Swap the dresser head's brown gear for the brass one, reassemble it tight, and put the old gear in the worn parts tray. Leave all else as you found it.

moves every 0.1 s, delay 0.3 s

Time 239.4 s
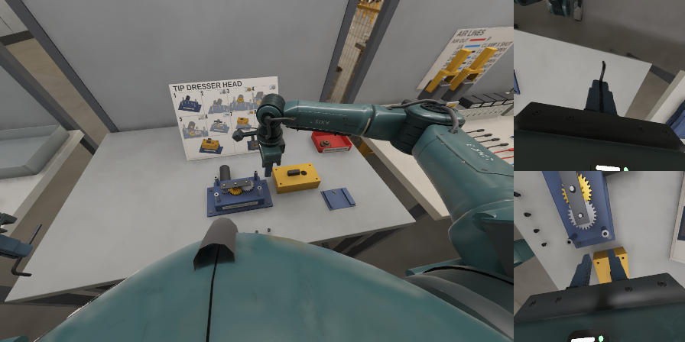C550 R512608339499600500482500598031e583548315 L387588271500600500401500483004e371535197 E490550

R537511512
R524519508
R511516504
R503506502501500499500
hold
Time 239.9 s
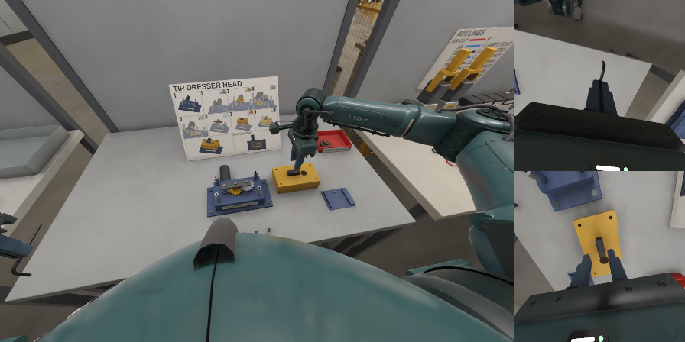C550 R535609347499600500482500598031e599547307 L386588271500600500401500483004e370535197 E490550

hold
R500510499
R499520499
R500523499e498506500
R499519500
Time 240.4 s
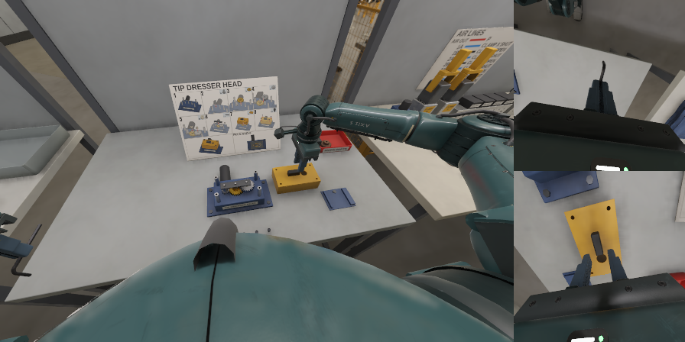C550 R538613348500600500482500598031e600548306 L387588271500600500401500483004e371535197 E490550

R500511500
hold
hold
R500500500500500500469
hold
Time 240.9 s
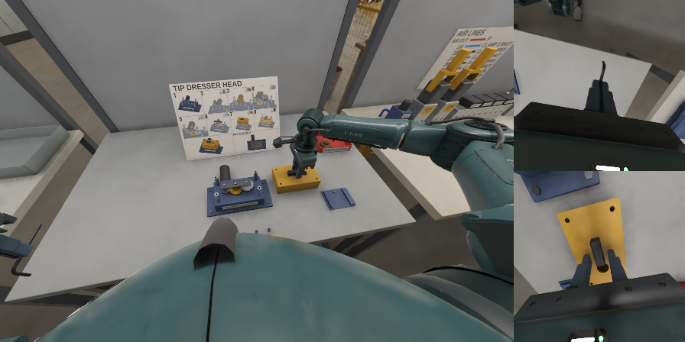C550 R538623348500600500482500598031e598551306 L387588271500600500401500483004e371535197 E490550

hold
hold
hold
hold
R500490499
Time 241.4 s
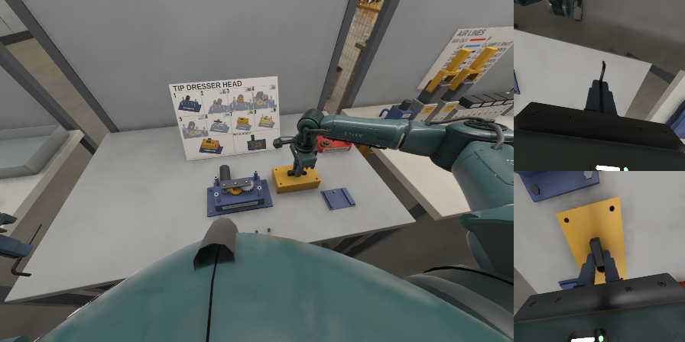C550 R538623348500600500482500598016e599551306 L387588271500600500401500483004e371535197 E490550

R500478499
R500460501
R499448500
R496445499
R490452496
R475467492
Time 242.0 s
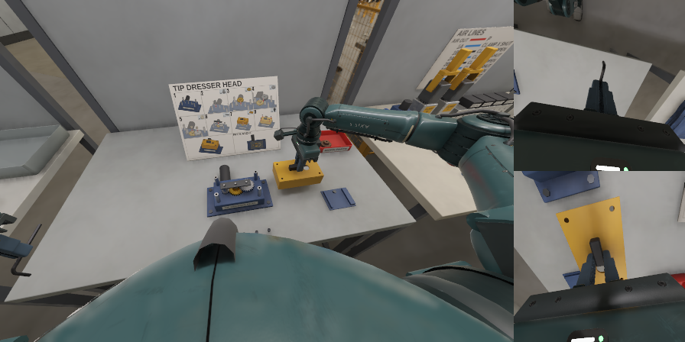C550 R538611348500600500482500598016e600548306 L386588271500600500401500483004e371535197 E490550

R460483487
R450494483
R447498482e463500518
R446499482e460498517
R446499482
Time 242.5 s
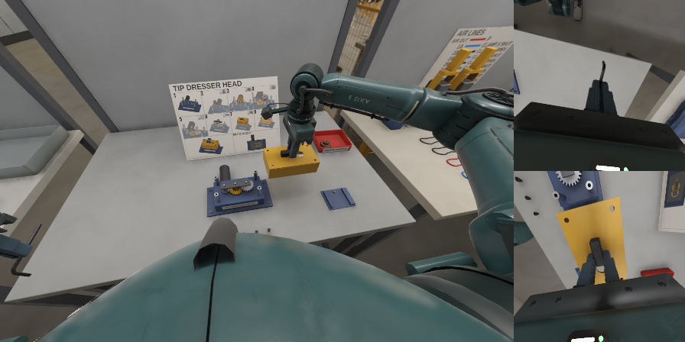C550 R526594344500600500482500598016e595541310 L386588271500600500401500483004e371535197 E490550

R446499481
R448499482
R455502485
R465506488
R481505493
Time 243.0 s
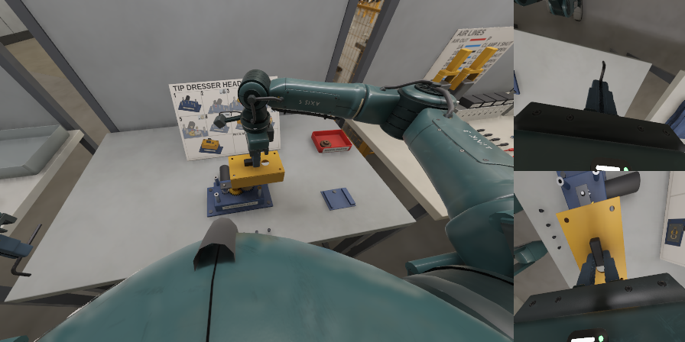C550 R497594334501600500482500598016e573541319 L387588271500600500401500483004e371535197 E490550

hold
hold
hold
R499504500
R499509500
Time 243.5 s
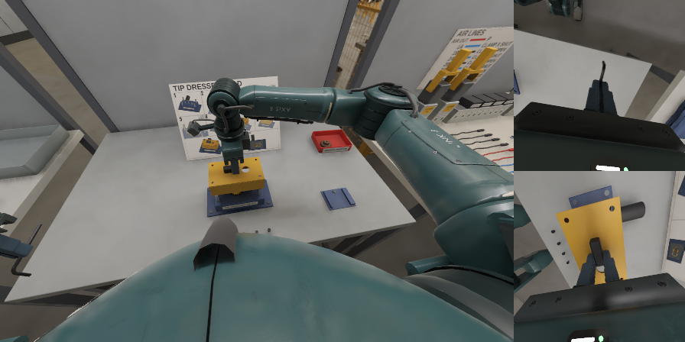C550 R485596330500600500482500598016e560543320 L387588271500600500401500483004e371535197 E490550

R500511500
R501509500
R500505499
hold
hold
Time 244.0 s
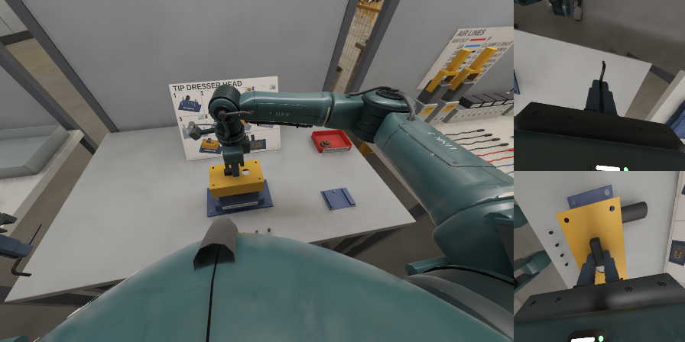C550 R485600330500600500482500598016e560544320 L387588271500600500401500483004e371535197 E490550

hold
R500506500
R500513500
R501517500
R500516500
R500513500
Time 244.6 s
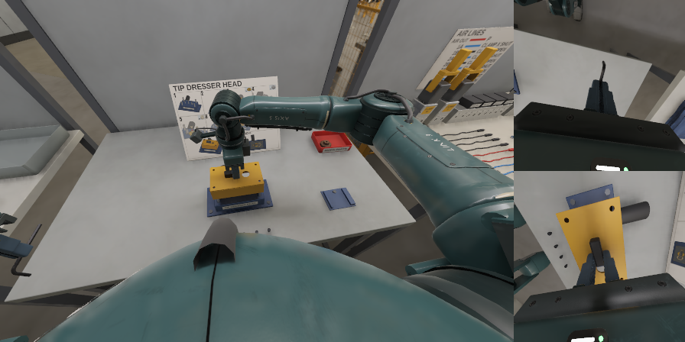C550 R485603330500600500482500598016e560545320 L387588271500600500401500483004e371535197 E490550

R500509500
R500505500
hold
hold
hold
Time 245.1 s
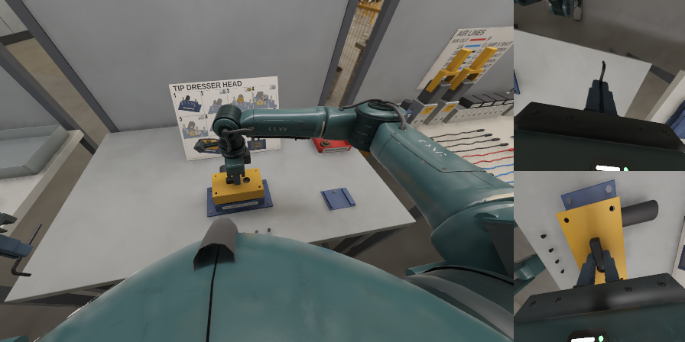C550 R485610330500600500482500598016e559549319 L387588271500600500401500483004e371535197 E490550

R500500500500500500514
hold
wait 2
R500498500500500500492
R500489499
R500481497
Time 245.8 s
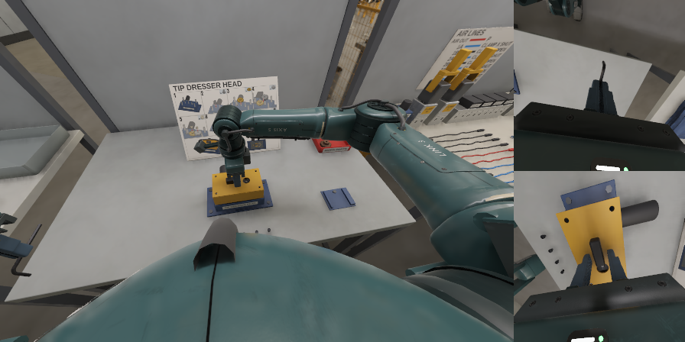C550 R485610330500600500482500598030e559550319 L387588271500600500401500483004e371535197 E490550

R499483486
R498491475500495500500
R496498467500475500500
R496500464500454500500
R496500464500443500500
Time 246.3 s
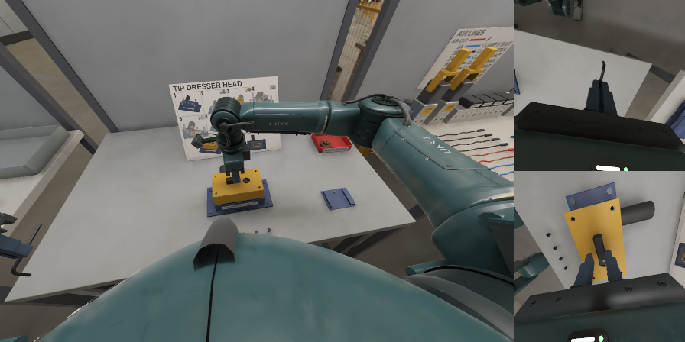C550 R485605329500600500482500598022e560547320 L387588271500600500401500483004e371535197 E490550

R496500464500441499500
R496500464500440499500
R495501464500440500500
R496503468500441500500
R497508472500441499500
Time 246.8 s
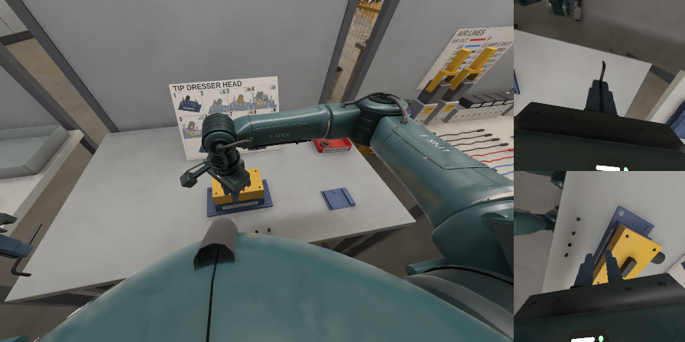C550 R483604310500600501418500558022e557546320 L386588271500600500401500483004e371535197 E490550

R498519481500440499500
R498529491500440500500
R500536498500441500500
R500538500500440500500
R500539499500440500500
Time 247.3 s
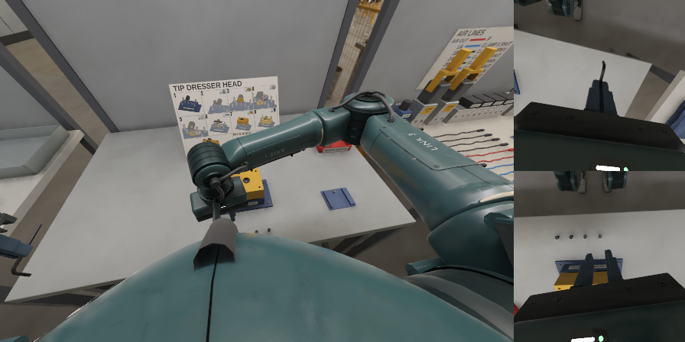C550 R481608294500600501411500454022e551545320 L387588271500600500401500483004e371535197 E490550

R499536500500444500500
R500522500500464500500
R500508500
R500501500501498500500
R500500500
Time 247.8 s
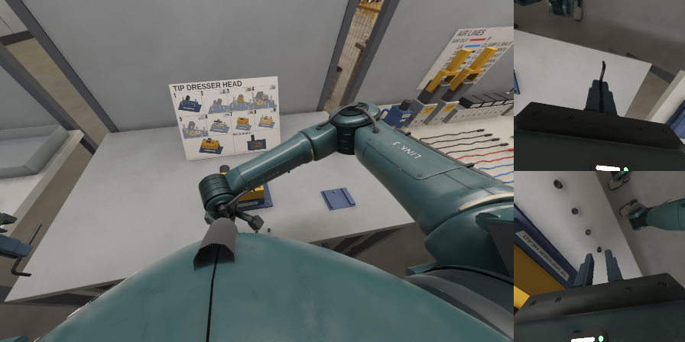C550 R481625293500600500488500401022e549550319 L387588271500600500401500483004e371535197 E490550

hold
R500500500500500500495
R500503500
R500507500
R499509500
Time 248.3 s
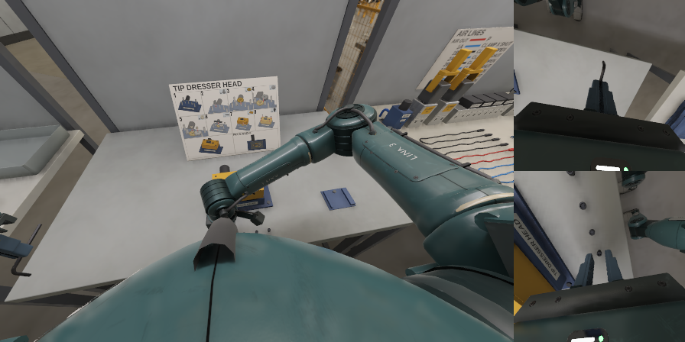C550 R481629293500600500510500400022e548551319 L387588271500600500401500483004e371535197 E490550

R499508500
R499505500
R500502500
hold
R500500500500500500483
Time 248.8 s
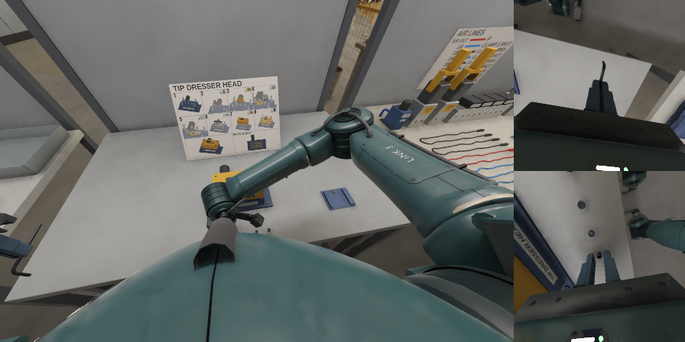C550 R481632293500600500510500400017e547553318 L387588271500600500401500483004e371535197 E490550

hold
hold
hold
hold
hold
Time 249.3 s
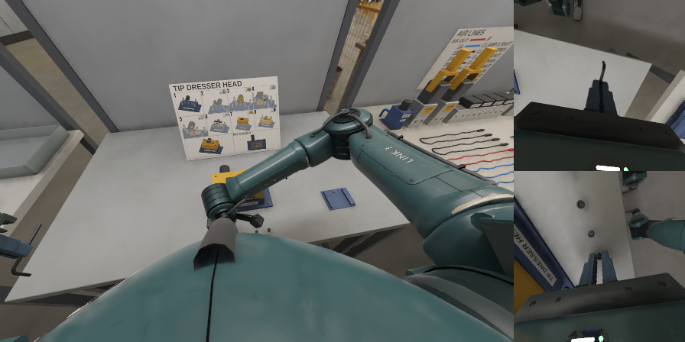C550 R481633293500600500510500400009e547553318 L387588271500600500401500483004e371535197 E490550

R500490500
R500478500500501500500
R501464500500503500500
R501454500500505500500
R500450501499507500500
R498453505499507499500
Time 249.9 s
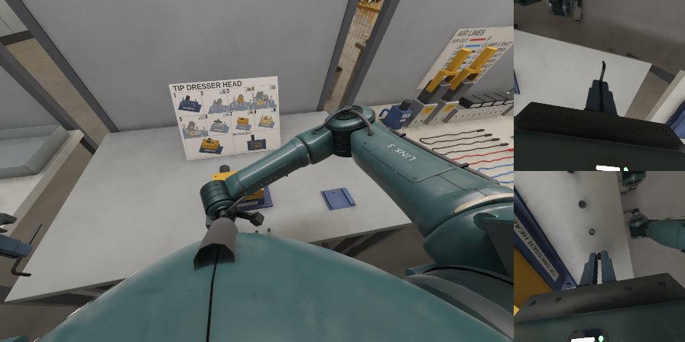C550 R481629293500600500509500400009e548551319 L387588271500600500401500483004e371535197 E490550

R493466517500507499500
R486481530500507500500
R482493540500507500500
R480498545500507500500
R482502541500507500500
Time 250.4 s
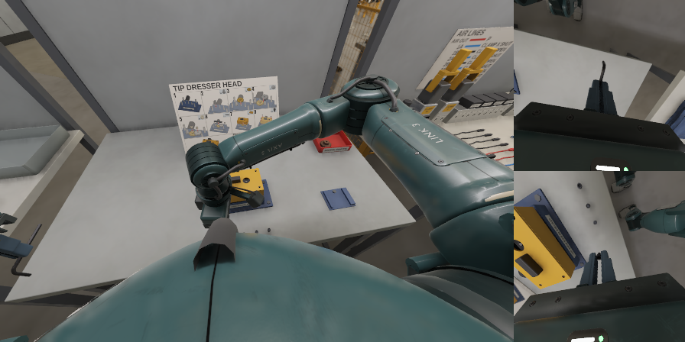C550 R480606297500600500498500400009e550538321 L386588271500600500401500483004e371535197 E490550

R485506533501506501500
R492505520501504501500
hold
R500500501
hold
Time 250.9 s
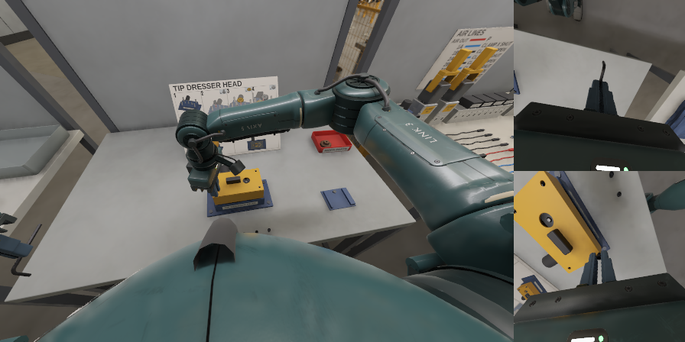C550 R471605317500600500485500401009e545538320 L387588271500600500401500483004e371535197 E490550

R500501500
R500505500
R499509500
R499509500
R500507500
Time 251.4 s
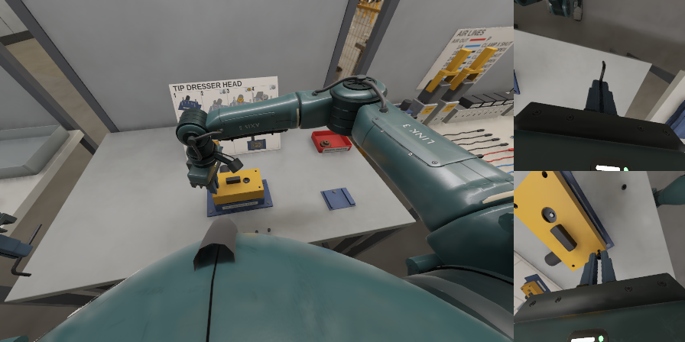C550 R470605319500600500484500401009e544539320 L387588271500600500401500483004e371535197 E490550

R500505500
R500505500
R500503500
hold
hold
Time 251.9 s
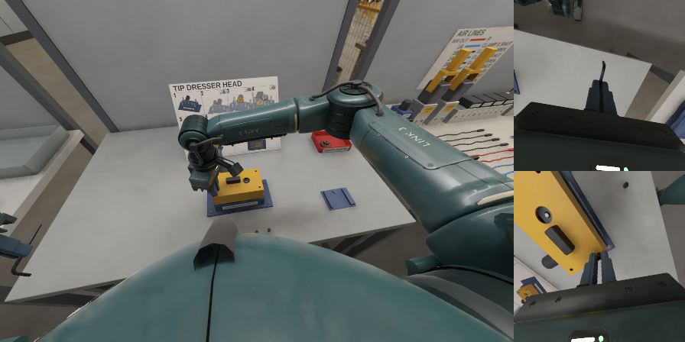C550 R470609319500600500484500401009e544541319 L387588271500600500401500483004e371535197 E490550

R500500500500525500500
R500500500499550500500
R500500500499561500500
R500500500499561500500
R500500500499561500500
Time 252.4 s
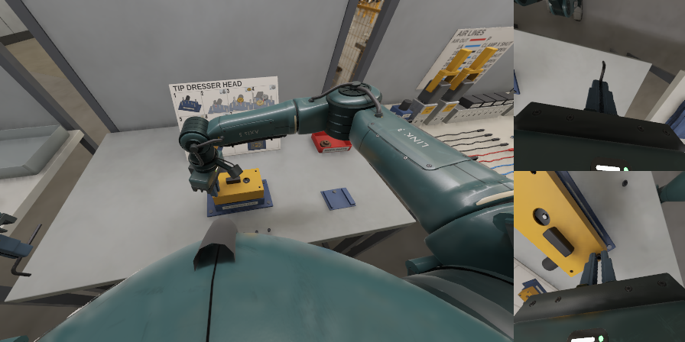C550 R470610319500600500481500402009e544541319 L387588271500600500401500483004e371535197 E490550

R500500500499561500500
R500500500499562500500
R500500500500562500500
R500500500500562500500
R500500500500562500500
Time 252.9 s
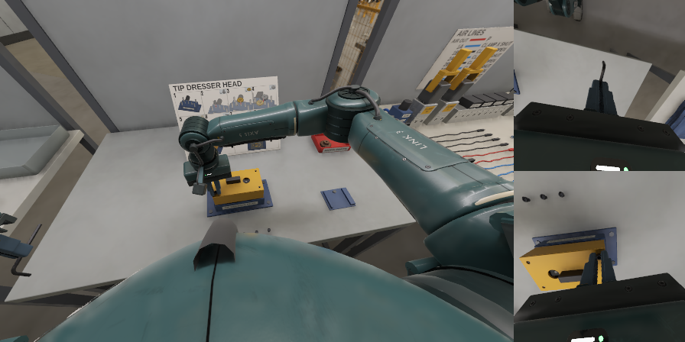C550 R470610319500600500402500482009e544543319 L386588271500600500401500483004e371535197 E490550

R500500500500562500500
R500500500500562500500
R499500500500562500500
R499500500500561501500
R499500500500562501500
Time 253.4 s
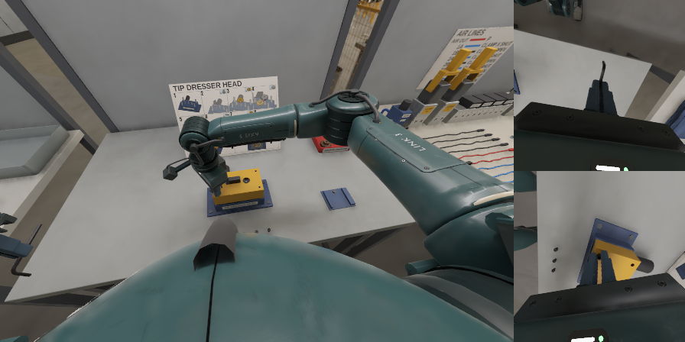C550 R470610319500600500442500581009e544545319 L386588271500600500401500483004e371535197 E490550

R499500500500562500500
R499500501499562500500
R499500501500561500500
R499500501500561500500
R499500501500561500500
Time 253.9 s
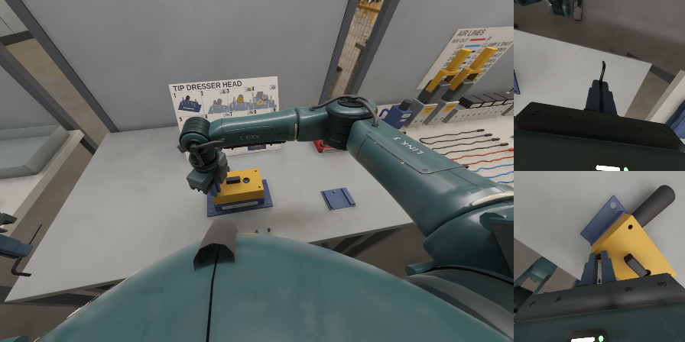C550 R470610319500600500538500593009e544547319 L386588271500600500401500483004e370535197 E490550

R500500501500562500500
R500500501500562500500
R500500501500562500500
R500500501500562500500
R500500501500562500500
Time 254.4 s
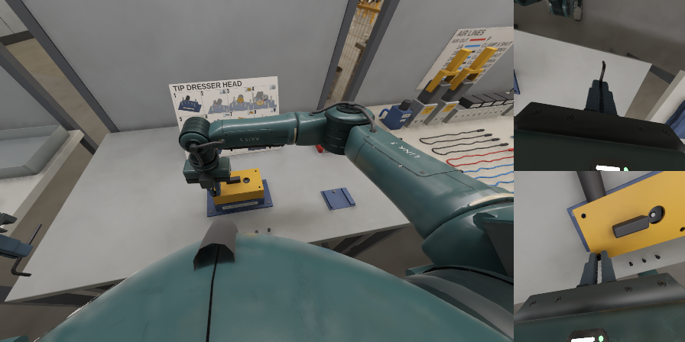C550 R470610319500600499600500496008e545550318 L387588271500600500401500483004e371535197 E490550

R500500501500558500500
R500500501500537500500
R501500501500514500500
hold
hold
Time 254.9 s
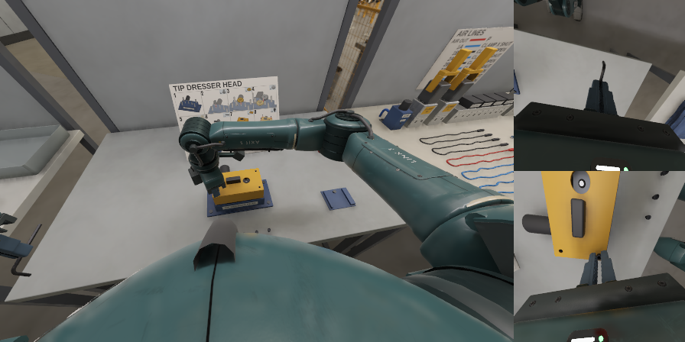C550 R470610319500600500541500409008e545554317 L387588271500600500401500483004e371535197 E490550

R501500501500498500510
R501500501500493499508
R501500501500473499500
R499500499500451500500
R500500499500441500500
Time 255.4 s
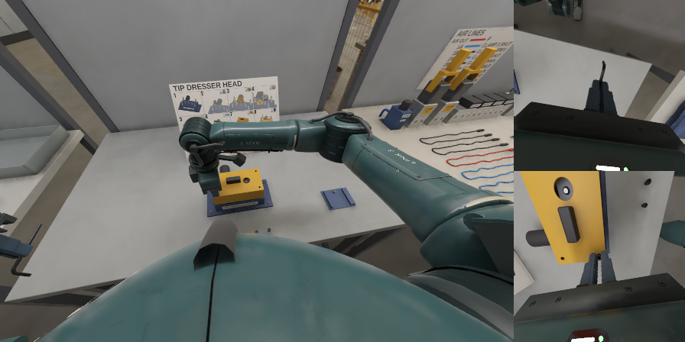C550 R470610319499600500530500405009e545555317 L387588271500600500401500483004e371535197 E490550

R501500499500439500500
R500500500500438500500
R500500500500439500500
R500500500501439500500
R500500500501439500500
